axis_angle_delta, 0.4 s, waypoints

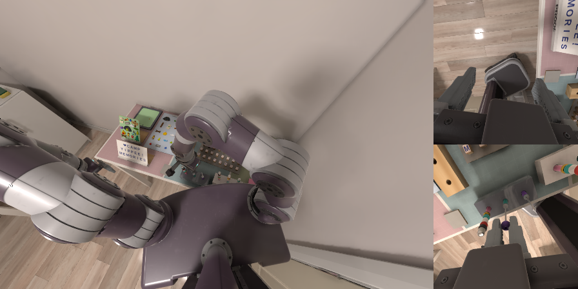R 281 74 169, 1 0 -100, -64 -77 0, 14. L 262 445 235, 0 1 -100, 74 -68 0, 94. Base. Camera 7 -8 862, 49 -8 -87, -15 -99 0

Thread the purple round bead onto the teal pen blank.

right position: 0.0 0.0 -0.8; gripper: 0.0
left position: 0.0 0.0 0.0
base: 0.0 0.0 0.0
